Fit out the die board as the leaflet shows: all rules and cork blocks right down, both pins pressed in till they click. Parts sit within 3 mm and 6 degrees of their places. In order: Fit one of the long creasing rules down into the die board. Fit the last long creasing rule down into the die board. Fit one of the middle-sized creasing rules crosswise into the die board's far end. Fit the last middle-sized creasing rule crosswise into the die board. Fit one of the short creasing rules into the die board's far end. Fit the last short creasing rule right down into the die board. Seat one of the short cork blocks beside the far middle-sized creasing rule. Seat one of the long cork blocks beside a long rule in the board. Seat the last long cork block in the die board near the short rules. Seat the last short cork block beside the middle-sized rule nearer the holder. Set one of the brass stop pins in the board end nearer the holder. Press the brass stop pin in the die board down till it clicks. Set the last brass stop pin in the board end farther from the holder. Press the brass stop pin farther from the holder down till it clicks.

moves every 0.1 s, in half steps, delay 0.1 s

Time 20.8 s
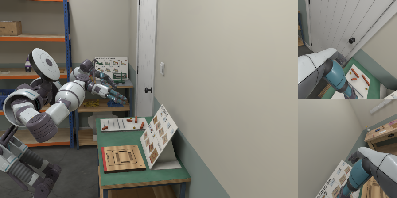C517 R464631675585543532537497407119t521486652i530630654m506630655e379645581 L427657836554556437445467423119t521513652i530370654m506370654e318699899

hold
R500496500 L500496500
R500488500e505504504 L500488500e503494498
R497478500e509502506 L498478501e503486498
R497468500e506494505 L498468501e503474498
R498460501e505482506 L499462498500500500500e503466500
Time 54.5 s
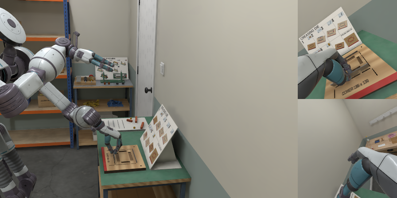C517 R451573632585543532537497407119t521486652i530630654m506630655e360599544 L456713657505600500403504477000t522453653i534435655m510434654e372687748

L500512500
L500510500
L500508500
L500506500
L500506500
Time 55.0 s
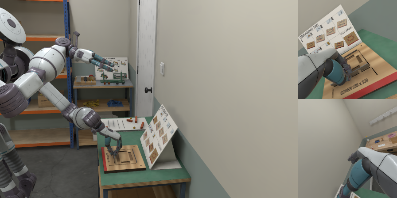C517 R451573632585543532537497407119t521486652i530630654m506630655e360599544 L457716657505600500403504476000t522453653i534435655m510434654e371687748

L498506501
L500504503
L500502503
L501502502
L500504500
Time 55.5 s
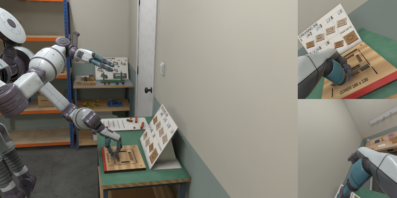C517 R451573632585543532537497407119t521486652i530630654m506630655e360599544 L456717657505600500403504476000t522453653i534435655m510434654e370688748

L500506500503500500500
L500506500
L502506499
L500506497503500500500
L499506498
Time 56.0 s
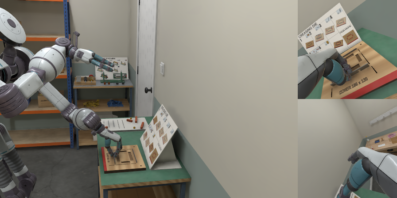C517 R451573632585543532537497407119t521486652i530630654m506630655e360599544 L457718657504600501403504476000t522453653i534435655m510434654e370688748

hold
hold
hold
Lt500495498i499502499m499502499
L500500500t500501500i500501500m500501500
Li500499500m500499500
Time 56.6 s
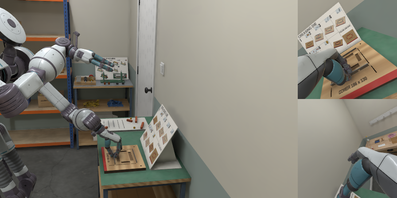C517 R451573632585543532537497407119t521486652i530630654m506630655e360599544 L456719657504600502403505476000t522452653i534434655m509434654e370688747

Lt500501500
Lt500501500i500499500m500499500
Lt500502500i500499500m500499500
Lt500506500i500495499m500495499
Lt500507500i500493500m500494500
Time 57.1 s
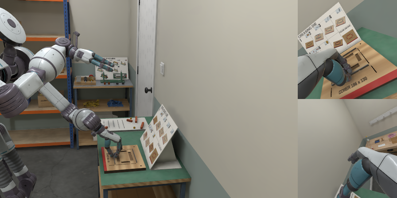C517 R451573632585543532537497407119t521486652i530630654m506630655e360599544 L456719657504600502403505476001t522454653i535433655m510432654e370688747

Lt500507500i499494500
Lt500505500
hold
Lt500502501
hold
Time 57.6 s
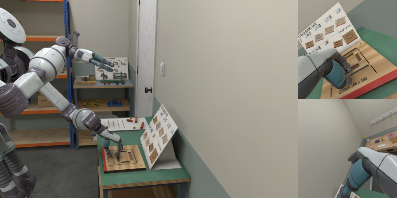C517 R451573632585543532537497407119t521486652i530630654m506630655e360599544 L456719657504600502403505476015t522462653i533426654m510426654e370688747

L500500500t499500501
hold
L500494500t500499500m499499500
L501484502t500497500
L500472507m500499500e510488510
L495464521
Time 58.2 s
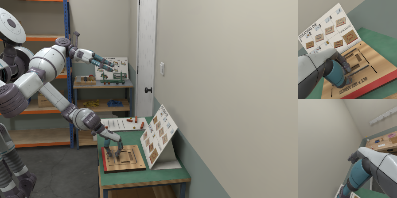C517 R451573632585543532537497407119t521486652i530630654m506630655e360599544 L456717657504600502403505476015t521461654i533426654m509426654e371688747

L491464542
L486472565500502503500
L484478586
L481482601e479502593
L479484610e475500601
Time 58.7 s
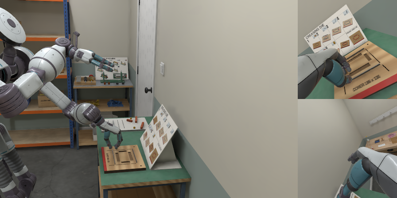C517 R451573632585543532537497407119t521486652i530630654m506630655e360599544 L454709669504600502403504477013t522459654i533426654m509425654e370687758

L478486615500500503500e469496603
L477488614500502503500e462496600
L478490615e457492599
L478494615e454488599
L480494614500500503500e453484597
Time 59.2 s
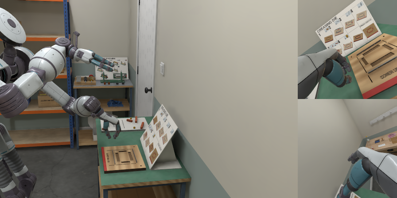C517 R451573632585543532537497407119t521486652i530630654m506630655e360599544 L449706698503600501403504478013t522459654i533426654m509425654e361686785

L477494614e449480595
L477496614500502503500e444476596
L478496615e441470596
L478500615e439466592
L477500614500500503500e435460590
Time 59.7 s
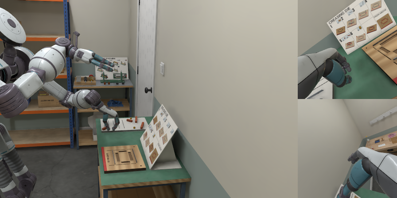C517 R451573632585543532537497407119t521486652i530630654m506630655e360599544 L443704728502600501402502479013t522459654i533426654m509425654e347681810

L477500614e433454587
L477500614e430448584
L477504614498502501500e429444582
L478504615e428438578
L478508615e429432572
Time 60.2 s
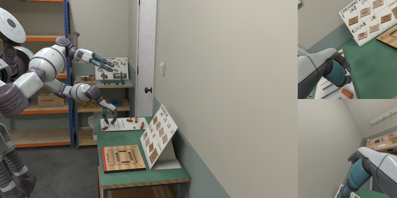C517 R451573632585543532537497407119t521486652i530630654m506630655e360599544 L438705757501600501402501480013t522459654i533426654m509425654e330669833

L479508610e434426566
L479512603500500503500
L481514591
L485516581
L489520563
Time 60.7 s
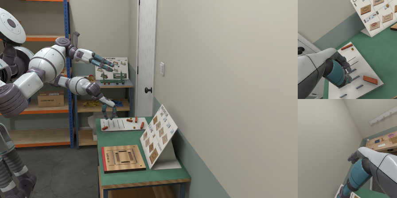C517 R451573632585543532537497407119t521486652i530630654m506630655e360599544 L432707787500600500402500480013t522459654i533426654m509425654e312648851

L492528543
L495528524
L497526510
L501516502
L500510500
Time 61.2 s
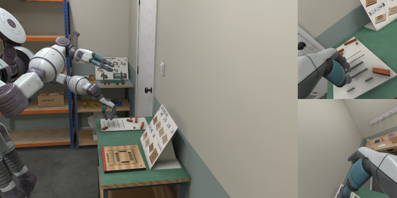C517 R451573632585543532537497407119t521486652i530630654m506630655e360599544 L431713795500600500402500480013t522459654i533426654m509425654e308645853

hold
hold
hold
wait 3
L500502490500502500500
L503506480
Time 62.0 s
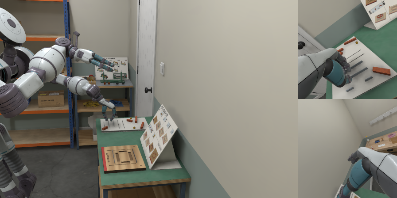C517 R451573632585543532537497407119t521486652i530630654m506630655e360599544 L431714795500600500402500480013t522459654i533426654m509425654e308646852

L504512475
L503518478
L502518486
L501516494
L500512500
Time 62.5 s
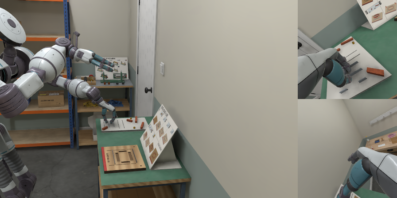C517 R451573632585543532537497407119t521486652i530630654m506630655e360599544 L432718790500600500402500481013t522459654i533426654m509425654e310651850

L499512498
hold
L500504500
L500504500
hold
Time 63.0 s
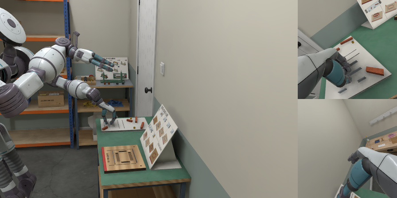C517 R451573632585543532537497407119t521486652i530630654m506630655e360599544 L431720790500600500402500481013t522459654i533426654m509425654e310652849

L500504500498500501500
hold
hold
hold
Lt500497499i500501500m500501500
Lt500494499i500504500m500504500
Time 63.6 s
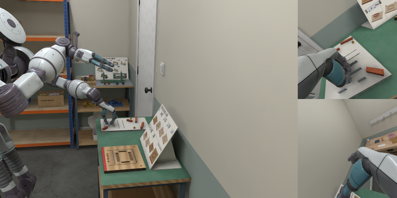C517 R451573632585543532537497407119t521486652i530630654m506630655e360599544 L432720790500600500402500481013t522459654i533426654m509425654e310652849

Lt500495500i500505500m500504500
Li500505500m500504500
Lt500497500i500505500m500504500
Lt500496500i500505500m500504500
Lt500495500m500504501
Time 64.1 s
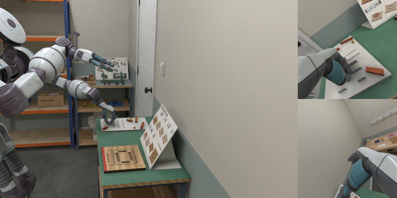C517 R451573632585543532537497407119t521486652i530630654m506630655e360599544 L431720790500600500402500481001t522453653i534432655m509431654e310653849

Lt500497499i500501499m499500500
Lt500494497i499502498m499501498
Lt501491496i499504498m499502497
L500502500m500503498
hold
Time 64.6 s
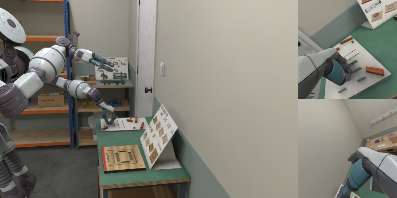C517 R451573632585543532537497407119t521486652i530630654m506630655e360599544 L431720790500600500402500481000t522451653i534433654m508432654e310653849

hold
L500488500
L502474499
L500458497
L503450490500502500500
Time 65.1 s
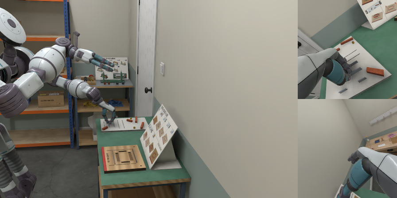C517 R451573632585543532537497407119t521486652i530630654m506630655e360599544 L432718790500600500402500481000t522451652i534433655m509432654e310652850

L511452467500508500500
L521462437500516500500
L527474413500524500500e552534469
L532478399500528500500e560538463
L535482392499532498500
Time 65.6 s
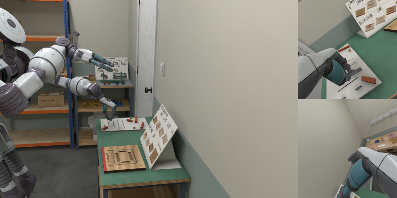C517 R450573632585543532537497407119t521486652i530630654m506630655e360599544 L435707778500600500400500491000t522451652i534433655m509432654e317654847

L534488391497532500500
L534488391497532500500
L534488391499534498500
L534490391499534498500
L535492392499532498500
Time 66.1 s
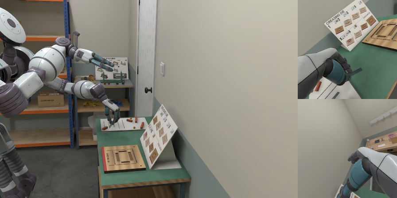C517 R451573632585543532537497407119t521486652i530630654m506630655e360599544 L443704750500600499402500520000t522451652i534433655m509432654e334664834

L535492392499532498500
L534494391497532500500e572514439
L535494389497534500500
L534496391499534498500
L534496391498532497500
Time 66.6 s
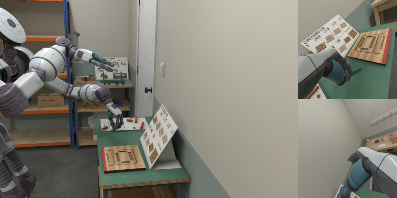C517 R451573632585543532537497407119t521486652i530630654m506630655e360599544 L452702722500600498412501548000t522451652i534433655m509432654e353670817

L534496391498532497500
L535498389499532498500
L534498391499532498500
L534500391499532498500t500493498i498505498
L535500392498532497500
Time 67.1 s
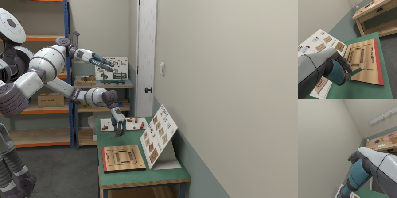C517 R451573632585543532537497407119t521486652i530630654m506630655e360599544 L460702693500600498430502571000t522451652i534433655m509432654e370671797

L534502391498532497500
L534504391499532498500
L534504391499532498500
L535506392498532497500
L532508399498530497500
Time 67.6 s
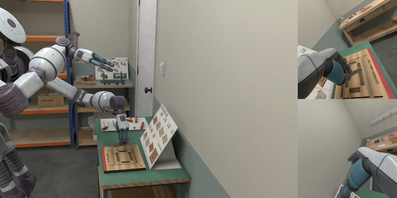C517 R451573632585543532537497407119t521486652i530630654m506630655e360599544 L469703665500600497453503588000t521451653i533434654m509432654e384667772

L528510407499528498500e537470405
L525512419499524498500
L523516433499520496500
L516524451500512497500
L509526468499506498500
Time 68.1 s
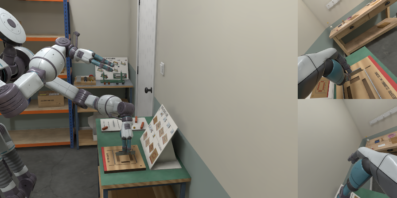C517 R451573632585543532537497407119t521486652i530630654m506630655e360599544 L476706642500600496476504597000t521451653i533434654m509432654e392660747

L505526486499502498500
L503522498
hold
hold
hold
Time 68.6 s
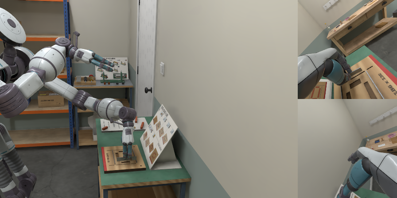C517 R451573632585543532537497407119t521486652i530630654m506630655e360599544 L477711637501600495479505598000t521451653i533434654m509432654e392661741

hold
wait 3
L500504500500500503500
L499508498499498506500
L498510497498496507500
L498510497496494508500
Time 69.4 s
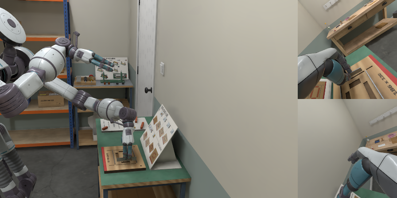C517 R451573632585543532537497407119t521486652i530630654m506630655e360599544 L477712637499600495478505597000t521451653i533434654m509432654e392661741

L499510498
L500510500
L501510502
L501512502
L500510500
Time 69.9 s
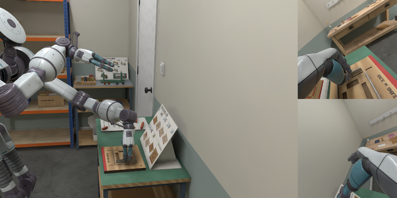C517 R451573632585543532537497407119t521486652i530630654m506630655e360599544 L477715637496600493476505597000t521451653i533434654m509432654e391662740

L500508500
L500506500
L500504500
L500504500
L501504502
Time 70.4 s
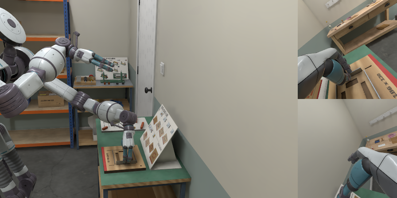C517 R451573632585543532537497407119t521486652i530630654m506630655e360599544 L477717637496600493476506597000t521451653i533434654m509432654e391663739

L503504500
L503504500
L500504500500500497500
L497506500
L497506500500500497500
